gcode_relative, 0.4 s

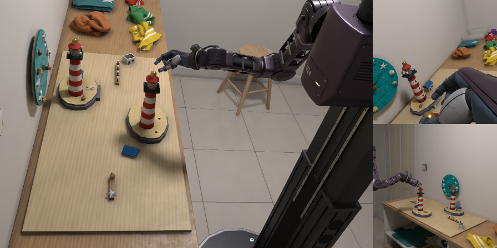R 473 -350 308, 83 17 -53, 20 -98 0, 19, tips 13 18 105, 13 62 106, 5 36 65, -8 34 55, -18 33 50. Base. Camera 669 784 1032, -22 -74 -64, -98 14 17

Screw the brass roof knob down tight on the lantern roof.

G91 G1 X0.0 Y0.0 Z0.0 A0.0 B0.0 C0.0 S80.5
M100 (thumb) -0.1 -22.2 -1.9
M100 (index) 5.7 20.0 -1.9
M100 (middle) 0.2 49.2 31.5
